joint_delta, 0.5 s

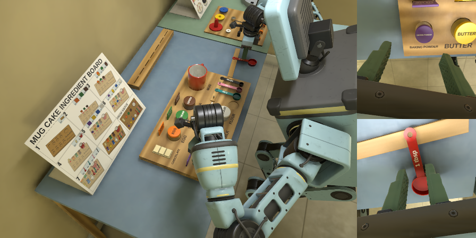R joints 116 75 -74 136 -84 98 -121, 365 -312 52, 0 0 -100, 6 -100 0, 26. L joints 128 72 -67 129 110 -110 45, 367 325 146, 0 0 -100, -28 -96 0, 70. Torso joints 324. Base. Camera 277 747 941, 22 -54 -81, -93 -37 -1

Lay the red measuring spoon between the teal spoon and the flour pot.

R479503489500475487490500 L500499500500500500500500 B500500500
